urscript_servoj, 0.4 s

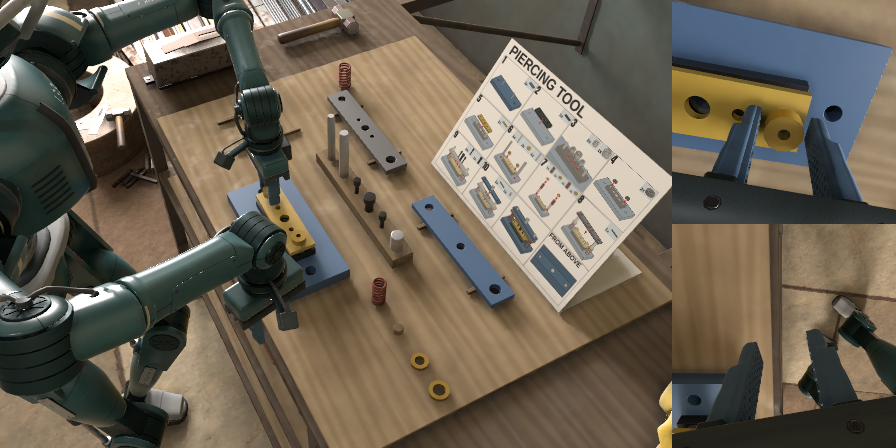R joints 120 39 -125 102 -70 72 99, 465 -197 144, 1 0 -100, -72 -69 0, 35. L joints 95 40 -101 110 -89 81 -81, 419 141 83, 0 0 -100, -48 88 0, 35. Torso joints 426. Base. Camera 605 -768 1065, -4 65 -76, 100 6 -1
servoj([2.0939, 0.6857, -2.1741, 1.7735, -1.2213, 1.2596, 1.7199]) # right
rq_move(174) # right
servoj([1.6541, 0.6951, -1.7689, 1.9265, -1.5602, 1.4153, -1.4196]) # left
rq_move(174) # left
set_torso([0.426])
set_base([0.000, 0.000, 0.0000])

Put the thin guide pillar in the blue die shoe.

servoj([1.7201, 0.7096, -1.7548, 1.9232, -1.4934, 1.4535, -1.3756]) # left
set_base([0.000, 0.000, 0.0001])
